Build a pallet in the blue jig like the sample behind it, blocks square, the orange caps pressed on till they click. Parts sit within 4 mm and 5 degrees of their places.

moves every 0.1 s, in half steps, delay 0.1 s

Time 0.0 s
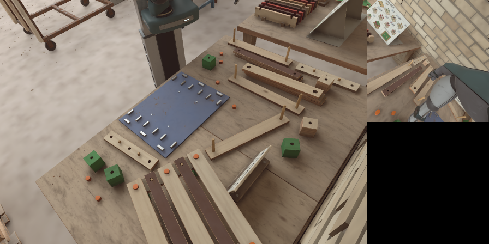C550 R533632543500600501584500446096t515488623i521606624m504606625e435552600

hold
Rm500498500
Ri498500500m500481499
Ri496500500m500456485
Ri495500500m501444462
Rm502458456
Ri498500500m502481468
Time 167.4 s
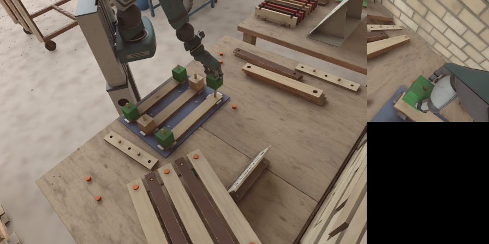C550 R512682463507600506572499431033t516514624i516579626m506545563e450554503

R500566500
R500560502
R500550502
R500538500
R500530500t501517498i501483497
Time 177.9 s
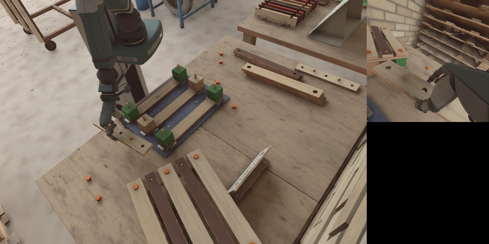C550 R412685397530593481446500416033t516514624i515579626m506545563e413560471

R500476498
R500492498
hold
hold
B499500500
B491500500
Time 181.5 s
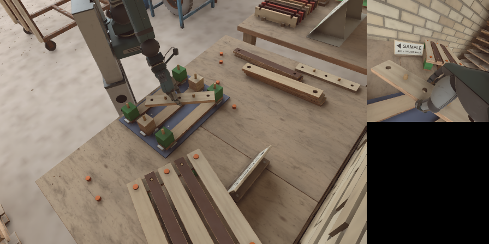C550 R473681433536593501502500400033t516514624i515579626m506545563e431556500

B551497427
B553496426
B552496427
B549497432
B542498442
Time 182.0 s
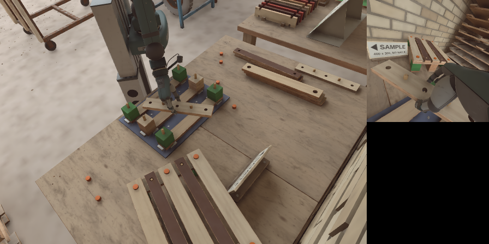C550 R470681421535593492476500403033t516514624i515579626m506545563e446557497

B534498453
Rt503522496 B524499466
R498498500 B513499482
hold
R498498502
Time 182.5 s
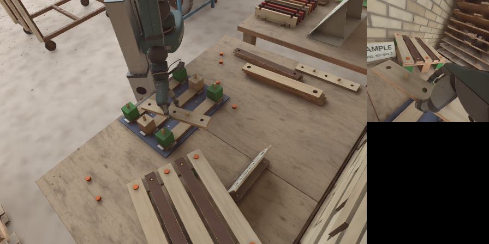C550 R468681415533593487462500408033t516514625i515579626m506545563e456557493

R500498502
hold
hold
hold
hold
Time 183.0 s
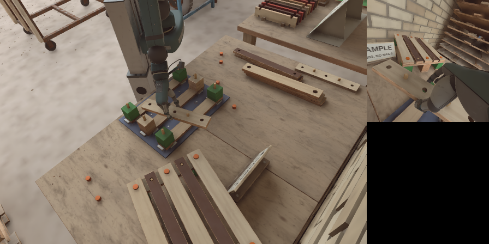C550 R468681415533593487462500407033t517514625i515579626m506545563e456556493

R496500501
R487502503500502500500
R472502508500506500500
R459504511500510500500
R443506516500512500500
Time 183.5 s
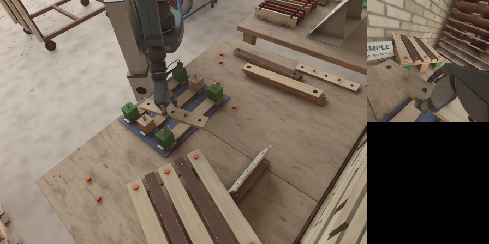C550 R465681416533593486460500408032t517514625i515579626m506545563e455556494

R430510519500516502500
R418510520500518502500
R411512523500520502500
R415510522500520502500
R424510520500518502500
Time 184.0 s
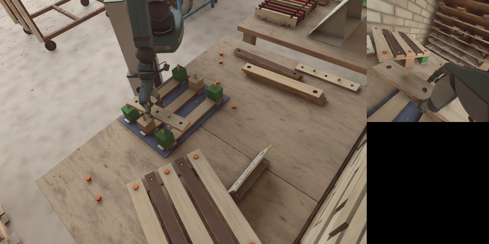C550 R447684420530594481447499415032t517514625i515579626m506545563e448557494

R437508517500514502500
R450506513500510502500
R467504509500508502500t501522496
R480502506
R489500504
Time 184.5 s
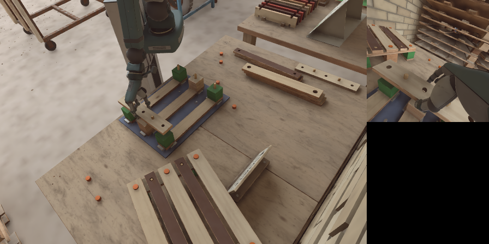C550 R433686423526594477438498422032t517514625i515579626m506545563e442557493

hold
hold
hold
R502508500
R502518500500502498500
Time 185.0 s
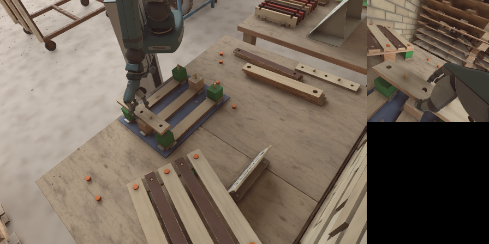C550 R431686423526594477437498422032t517514625i515579626m506545563e442557493

R502522498
R500520498
hold
R500504502
hold
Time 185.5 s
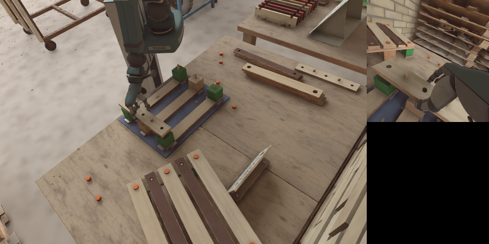C550 R432691423527594477437499423032t517514624i515579626m506545563e441560489

hold
hold
R500510500
R502522500t500522496
R500526500
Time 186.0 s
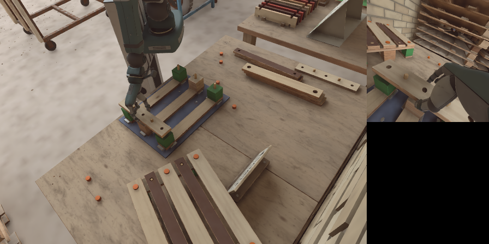C550 R432692423527594477437499423032t517514624i515579626m506545563e441561488

R500524500t500517497i501483497
R500514500t500506500i500494500
Rt500499500i500501500
Rt501497500i501503500
Rt501495500i501505500
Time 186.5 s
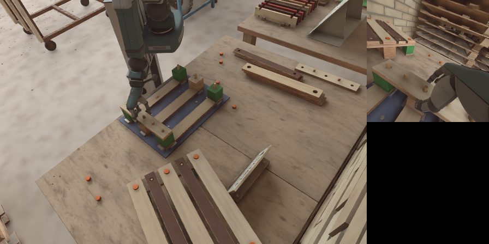C550 R432696423527594477437499423035t516513625i515581626m506545563e440564484

Rt500494500i500506500m500499505
Ri500504500m500498507
Rt499498500m500499509
R500496500
R500478500m500501504
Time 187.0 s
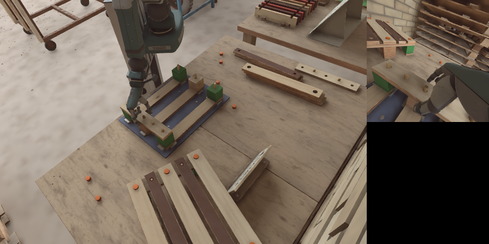C550 R432696423527594477437499423043t516507625i515587626m506543571e440564484

R504456501500498500500
R516438500501492504500
R534434495500482508500t500497500i500503500m500500501
R556454490501472513500
R570480489501466515500
